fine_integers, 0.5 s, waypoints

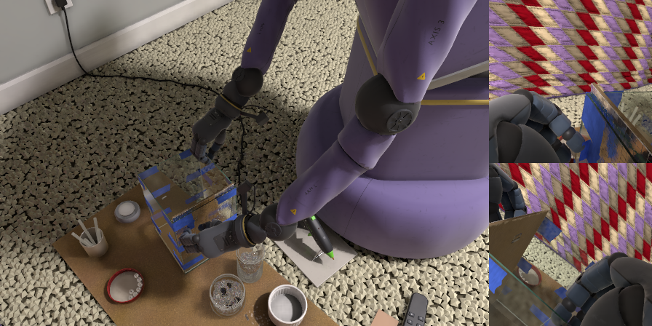R 533 130 244, 16 11 -98, 79 58 19, 0, tips 16 32 104, 26 44 105, 7 44 105. L 549 306 201, 46 -55 -69, -77 -63 -1, 15, tips 17 -26 105, 26 -56 107, 7 -56 107. Camera 457 747 942, -1 -65 -76, -100 2 0
53272,13002,24430,13771,27112,2611,0,1641,3203,10367,2632,4409,10493,718,4410,10494,54917,30643,20105,23667,-11257,10179,1527,1682,-2562,10521,2632,-5649,10657,718,-5648,10657

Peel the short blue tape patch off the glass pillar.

52842,12423,23724,13776,27138,2484,0,2030,5706,9175,2632,2667,9453,718,3569,10054,55266,30695,20176,24720,-8799,9549,0,1908,-5210,9507,2632,-4008,10048,718,-4006,10047
